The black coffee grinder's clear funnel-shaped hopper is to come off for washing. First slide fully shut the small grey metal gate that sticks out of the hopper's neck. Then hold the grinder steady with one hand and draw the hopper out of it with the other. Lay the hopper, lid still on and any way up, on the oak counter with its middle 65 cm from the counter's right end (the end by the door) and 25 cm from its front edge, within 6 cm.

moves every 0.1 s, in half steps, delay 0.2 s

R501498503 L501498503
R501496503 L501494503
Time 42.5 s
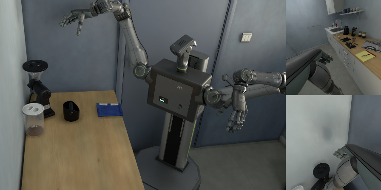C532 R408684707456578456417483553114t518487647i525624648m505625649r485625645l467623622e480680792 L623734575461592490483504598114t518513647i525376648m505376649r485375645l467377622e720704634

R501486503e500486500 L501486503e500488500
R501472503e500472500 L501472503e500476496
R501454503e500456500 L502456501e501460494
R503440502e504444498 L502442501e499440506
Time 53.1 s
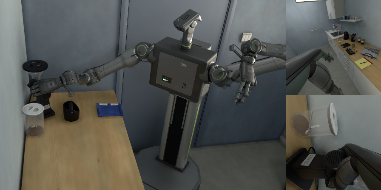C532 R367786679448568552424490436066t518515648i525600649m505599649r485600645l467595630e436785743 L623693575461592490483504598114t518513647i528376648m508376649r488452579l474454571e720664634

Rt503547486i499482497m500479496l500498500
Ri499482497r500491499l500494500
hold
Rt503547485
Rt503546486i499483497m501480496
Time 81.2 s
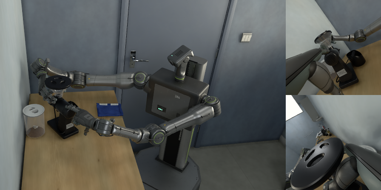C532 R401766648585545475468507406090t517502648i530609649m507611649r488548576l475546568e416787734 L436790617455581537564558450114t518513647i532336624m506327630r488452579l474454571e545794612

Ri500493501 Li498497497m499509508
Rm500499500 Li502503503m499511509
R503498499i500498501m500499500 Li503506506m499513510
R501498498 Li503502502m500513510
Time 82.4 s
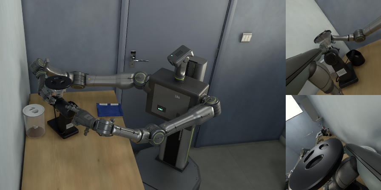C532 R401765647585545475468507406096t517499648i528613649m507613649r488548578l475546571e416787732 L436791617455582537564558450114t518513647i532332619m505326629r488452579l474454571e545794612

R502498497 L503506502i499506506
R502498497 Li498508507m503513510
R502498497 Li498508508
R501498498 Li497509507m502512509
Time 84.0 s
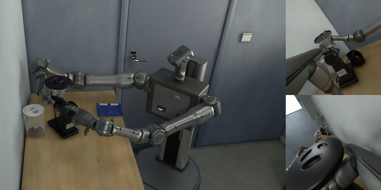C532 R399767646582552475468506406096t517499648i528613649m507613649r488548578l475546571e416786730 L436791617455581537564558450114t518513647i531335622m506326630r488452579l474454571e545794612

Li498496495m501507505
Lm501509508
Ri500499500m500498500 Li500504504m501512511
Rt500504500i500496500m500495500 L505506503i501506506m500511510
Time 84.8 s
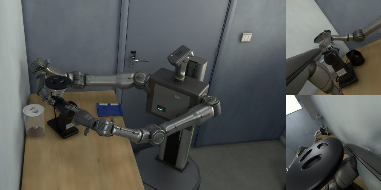C532 R399767646582552475468506406084t518504648i528607649m507606649r488548578l475546571e416786730 L436791617455581537564558449114t518513647i530333621m504325629r488452579l474454571e545794612

R504498509t500504500m500489500 L501520503i503507507m503515511
R504498512t500497500m500490500 Li503505505m504514510
R505498510t500503500i500495501m500499500 Li503503502m504512509
R505498510t501523497i499484500m500494497r500501497l500501498 L502518504i503500500m504513510
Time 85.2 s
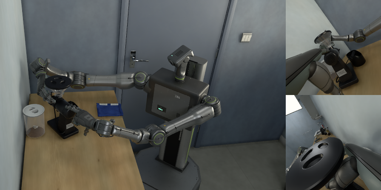C532 R400767647582552475468506406071t518512648i528609649m507592649r488548578l475546571e416786731 L436791617454580538563559450114t518513647i531334622m505326630r488452579l474454571e545795612

R505498510t503542491i498474499m500486495r500500496l501500497 Li502497497m503515511
R506498513t504543488i497470498m500483494l501500497 Li501495494m501516512
R500502512t505544487i496468497m500486496r500500497l501501497 Li499496495
R498502508t506543485i495470495m500485496r500500497l501501497 Li497498497m502517513
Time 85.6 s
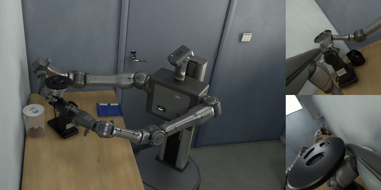C532 R401767648582552476468506405053t516522647i531605649m507580645r489548575l475547568e416786733 L436792617454580538563559451114t518513647i533331618m505324627r488452579l474454571e546796612

Rt506542485i495471495m500482495r500500497l500501497 Li498502503
R495502504i494474496m499481495r500500497l500500497 Li499503504m504517514
Rt505536488i494479497m499485496r499501497l500500497 Li500503503m505517513
Rt504530491i495489498m500487496r499501497l500501497 Li500505505
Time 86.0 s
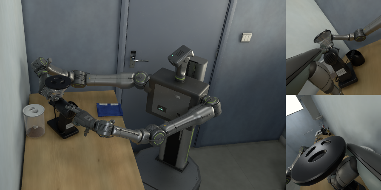C532 R401767649582552476469505405043t517527647i532596649m507579646r489548572l475548565e416786735 L436792618454581537563559450114t518513647i531331618m504324627r488452579l474454571e545796612

Rt504522494i495494499m501490497r500501497 Li500503503m506518513
Rt503514498i496498500m501494499l500501498 Lm507517513
Rt503508499i496501500m501496500r500501498l500501499 Lm507515512
Rt502505500i498500500m500497500 Lm507514511
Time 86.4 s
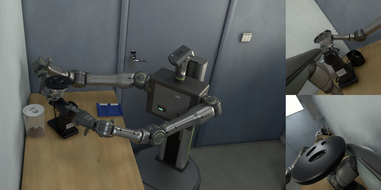C532 R401767649582552475468505405041t516527647i532591649m507580647r488549568l474548562e416786735 L436792618454580538563559450114t518513647i531333620m504325628r488452579l474454571e545795612

R497502501t501502500m500498500r499500500
R498500499t500500499i500499500m500499499r500499501l500499501 Li499502502
R500496500503502499500t500500499i499500500m500500499 Lm506514511
R501494498t500500499i499501500m500500499 Lm506513511
R502492497t500499500i499502500m500501500 Lm505513511
R502490492t500498500i499504500m500502500
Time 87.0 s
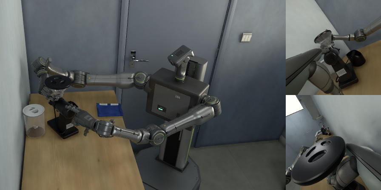C532 R401767649582552476469505405044t516525647i533592649m507582648r488548568l474548561e416786735 L436792618454580538563560451114t518513647i532333620m506325628r488452579l474454571e545796612

R502490489t501493500i498508500m500509500r500500502l501500502 Lm504515512
R502492489t501489500i498512499m501515500r500499502l501500504 Lm503517513
R502496489t502486500i496512499m501520500r500501505l500499503 Lm503518513
R501498491t501491501i497507500m502519500r500500505l501498506
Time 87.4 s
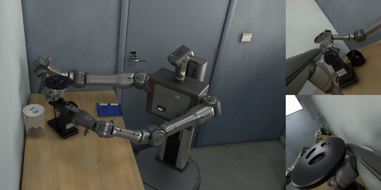C532 R401766648582551476468506405056t517519647i532598649m506588648r489548569l474548563e416786733 L436792618454580538563560451114t518513647i532333620m505325628r488452579l474454571e546796612

R499498490i498502501m501508501 Lm503518513
R498498492i500498501m500499501r500500502l501499505 Lm503517513
R500500493i500497500m499495501r500500502l500500502 Lm504516513
R500502496t501501500i500497500r500500502 Lm504516512
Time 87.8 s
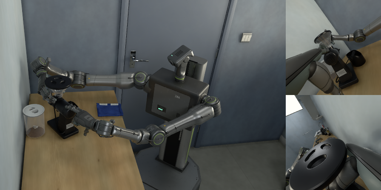C532 R401765647582551475468506405081t517508648i528607649m508607649r489548574l475546569e416785732 L436792618454580538563560451114t518513647i531334621m505326629r488452579l474454571e546796612

R499504497i500497500m500498500r500500502l500500501 Lm505517513
R497508501t501502500r499500503 Lm505518513
R496510502i500498500
R498510503r500500501 Lm506518513
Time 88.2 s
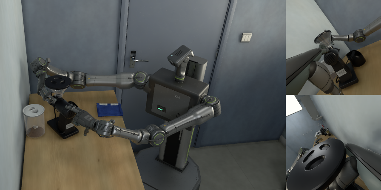C532 R400766646582551475468506406076t518508648i528603649m507602649r489548577l475546571e416786731 L436792618454580538563560451114t518513647i531334621m505325629r488452579l474454571e546796612

R498508503
hold
hold
Rt499500500 L503516502
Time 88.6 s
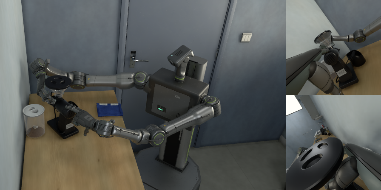C532 R399767646582551475468506405075t518510648i528602649m507602649r488548579l475546571e416786730 L436792618454580538563560451114t518513647i531334621m505326629r488452579l474454571e546796612

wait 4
R500500500
Lm505517513
hold
hold
R502498501i500499500m500499500 Lm505518513
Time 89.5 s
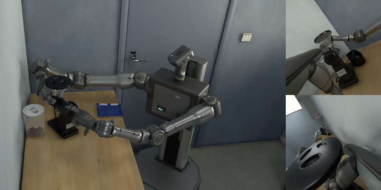C532 R399768646582552475468506405075t518509648i528602649m507602649r488548579l475546571e416786730 L436792618454580538563560451114t518513647i532334621m505325629r488452579l474454571e546796612

R502498504i500495500m500495500
R503498507
R504498509i500495500m500495500 Lm504517513
Rt500501500i499500500m500499500
R504498509t501519499i499491500m500493499r500500498l500501498
Rt503537494i498481498m500485496r500500496l501500497 Lm504518513
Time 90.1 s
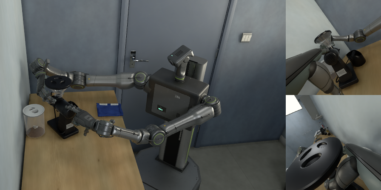C532 R399768647582552475468506405071t518509648i529599649m507597649r488548579l475546571e416786731 L436792618454580538563560451114t518513647i532334621m505326629r488452579l474454571e546796612

Rt504546488i498473496m499479494l501501497
Rt503539490m499487496r500500496l501501497
Rt503536491i498473496m500492499r500500497l501501497
Rt502526495i498482498m500501502r500500497l501501497 Lm506517513
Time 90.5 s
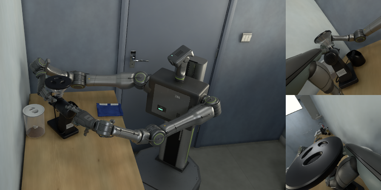C532 R400768648582552476468506405053t518520648i529599649m507581645r489548575l475547568e416786732 L436792618454580538563560451114t518513647i531334621m505326629r488452579l474454571e545796612

Rt502517497i498487498m500504502r500501497l500500497
Rt502517497i498489499r500501497l500500497 Lm507517513
R498498499t503533492i498481497m500497499r499501497
R499498502t504544486i498476495m500490497r499501497l500501497 Lm507518513
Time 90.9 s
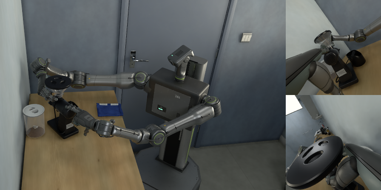C532 R400768648582552476468507405046t518521648i529592649m507578646r489548571l475548565e416786732 L436792618454580538563560451114t518513647i531334621m505326629r488452579l474454571e545796612

Rt504544485m500490496l500501498
R498498503t504545485i497472494m500489497r500501498
R498498503t504539488i497477495m500490497r500502499l500501499
R498498503t503536490i497481496m500491498 Lm506518513
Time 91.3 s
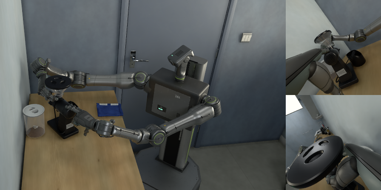C532 R400768649582552476469506405042t518524647i529589649m507577645r488549568l474549561e416786733 L436792618454580538563560451114t518513647i531334621m505326629r488452579l474454571e545796612

Rt503530492i497485497m500494499
Rt502525495i497487498m500497500 Lm505518513
Rt502520496i498489498m500498500 Lm504517513
Rt501516497i498489498m500498500
Rt501509499i499493499m500501501r499501498l500501499 Lm503517513
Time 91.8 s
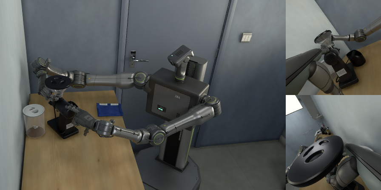C532 R400768649582552476469506405042t518524648i529589650m507578647r488551567l474550560e416786734 L436792617454580538563560451114t518513647i532334621m506326629r488452579l474454571e545795612

Rt501512498i499491498m500499500r500501499 Lm503518513
Rt501512498i499492499m500498499l500500501
Rt500504500i499497500m500499500r500500501l500499501 L503518502
Rt500499500i499500500r500499501 L502520504
Rm500501500 L502522504m504517513
Ri500500499 L501524503
Rt500499500m500501500 L501526503m505517513
Rt500497500i500502500m500503500 L501528503
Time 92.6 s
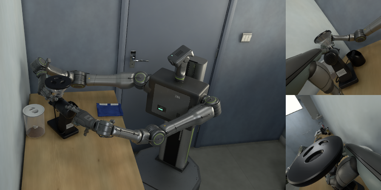C532 R400768649582552476468506405046t518522648i529591650m508579648r488551567l473550560e416786734 L436792618454580538563560451114t518513647i531333620m504325629r488452579l474454571e546796612

R499498502499500497500t500494499i500505500m500510500r500499502l501499502 L501528503
R499496502498500496500t500496500i499505500m500511501r500496504l501499503 L502528504m506518513
R500494500497500493500i499503500m500509501r500498507l501498507 Lm506518513
R501492498498500492500t500501500i500499500r500499505l500499504 Lm506518514
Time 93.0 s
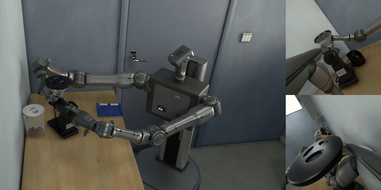C532 R400768649582551476468506405053t518519648i529594650m508584647r488550567l473549561e416786734 L436792618453579538562561451114t518513647i531332619m505324627r488452579l474454571e546797612

R501492498498500492500t500501500i500497500m500502501r500500503l500500502 L501524503m507517513
R501490498496500491500r500500502l501500502 Lm507516513
R500492500498500492500r500500502l501500502
Rr500500502
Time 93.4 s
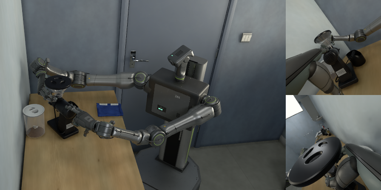C532 R400767649584548475468506405059t518517648i528595649m508593649r488548574l474548566e416786734 L436793618453579539563561451114t518513647i531331618m505323626r488452579l474454571e546797612

Rr500500503l500500502
R502498501499500497500
Rr500500502 Lm506517514
Rl501499501
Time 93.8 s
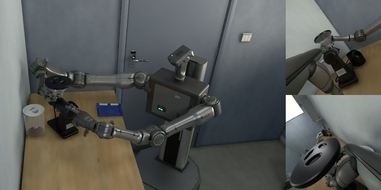C532 R400766649586545475469506405059t518517648i528594649m508593649r488548577l474547569e416786733 L436793618453579539563561451114t518513647i532331617m505323626r488452579l474454571e546797612

hold
Lm505517514
Rt500502500i500498500m500498500
Rt500505500i500495500m500495500
R503498502i500495500m500495500
Rt500504500i500494500m500495500
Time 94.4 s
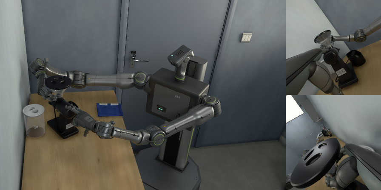C532 R400765649586544474469506405058t518518648i528594649m508593649r488548579l475546571e416787733 L436793618453579539562561451114t518513647i532331617m505323626r488452579l474454571e546797612

R502500504t500499500i500494500m500495500 Lm504517514
R502500504i500494500m500495500
Ri500494500m500495500
R502496501i500493500m500495500
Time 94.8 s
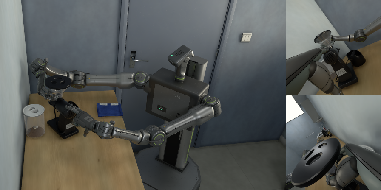C532 R400765649586544474469506405047t518521648i529586650m508585649r488548579l475546571e416787734 L436793618453579539562561451114t518513647i532331617m505323626r488452579l474454571e546797612

R502492501i499493500m500500499
R502488501i499493499m500500499
R503482502t500506500m500496499
R503476502t501519497i499490497m500490497r500501497l500500498
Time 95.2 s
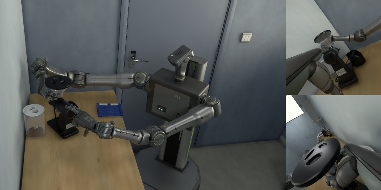C532 R400765649586544474469506405044t518520648i528580650m508584649r488548579l475546571e416787734 L436793618453579539562561451114t518513647i532331617m505322626r488452579l474454571e546797612

R503470502t502529493i498485495m500484495r500500496l500500497
R502462504t503531492i498483495m500483494l501500497
R502466501t502523495i498488497m499487496r500500497l501501497
R500468500t503522495m499488496r500500497l501501497
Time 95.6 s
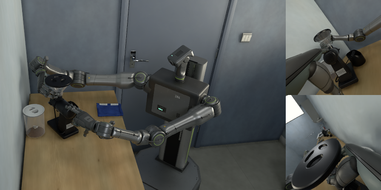C532 R400762650586544474469507405037t517525648i528577649m508582649r489548575l475547568e416785733 L436793618453579539562561451114t518513647i531331617m505323626r488452579l474454571e546797612

R500470500t503526494i498488496m500487496r500500497l500501497 Lm505517514
R502474501t504529492i498486495m500485495r500501497l500500497
R502480501t504531492i498485495r500501497l500500497 Lm506517514
R503486499r499501497l500501497
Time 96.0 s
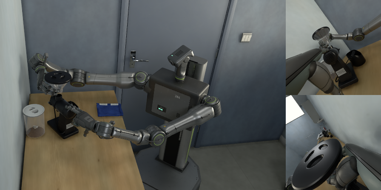C532 R400757650586544474469507405037t517524648i528577649m507581649r489548572l475548565e416782731 L436793618453579539562561451114t518513647i531331617m505322626r488452579l474454571e546797612

Rr499501497
hold
R502498501r500502498l500501499
hold
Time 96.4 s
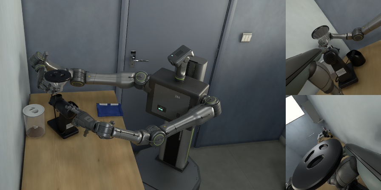C532 R400755650586544474469506405037t517524648i528577649m507581649r488549568l474549561e416780730 L436793618453579539562561451114t518513647i532331617m505322626r488452579l474454571e546797612

hold
R502496501 L501520506
R502490501e501492494 L502514504e491468506
R502482501e501482494 L502504504e491458506
R502470501e501470494 L502492504e491446506
R503458502e500460493 L501478506m505517514e490434505
R503446502e501450491 L501464506m504518513e491424504
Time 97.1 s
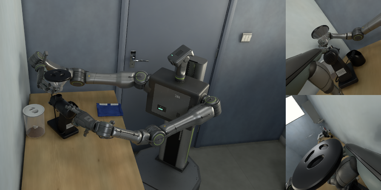C532 R400754650586544474469507405037t517524648i528577649m507581649r488551567l474549560e416779730 L436793618453580539563561451114t518513647i532332618m505323627r488452579l474454571e546796612

R503436502e500442488 L503448507m503517512e491416504
R503428502e501434487 L504436505i500499499m501511508e492412502
R506428501e500434488 L507430504m500500501e493412500
R506428501e500434488 L506430501m498488491e496416500
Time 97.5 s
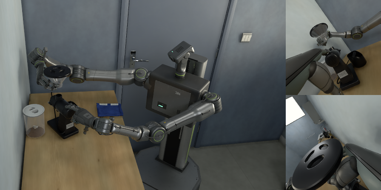C532 R399747650586544475469507405037t517524648i528577649m507581649r488551567l474549560e416772730 L435788618456581537564558450114t518513647i530337625m507336637r488452579l474454571e545789613

R506430501e500436488 L506430501m498488490e496418500
R504436500e501440491 L504438500e497426501
R504438500e501440491 L506438501m499497498e497428501
R504436500e501438491 L506436501e497426501
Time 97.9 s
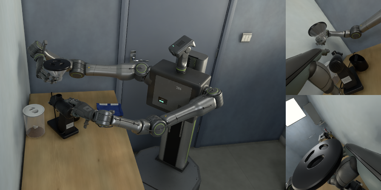C532 R400736650586544475469507405037t517524648i528577649m507581649r488551567l474549560e416761730 L435777618457583536565556448114t518513647i531337625m506330633r488452579l474454571e545777613

R503434502e501436491 L505434503e497424501
R503432502e502436489 L505432503e497424501
R503436502t505531491m499485494e501438491 L505438503e497426501
R504436500e501440491 L505438503e497428501
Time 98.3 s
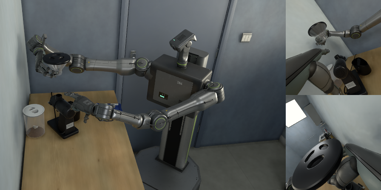C532 R400727650586544475469507405037t517524648i528577649m507581649r488551567l474549560e416752730 L435769618457583536565556448114t518513647i531337625m505327631r488452579l474454571e545767613

R504438500e501440491 L505438503e497428501
R504436500e501438491 L506436501e497426501
R505432503e500436488 L506432501e497424501
R505436503e501438491 L506436501e497426501
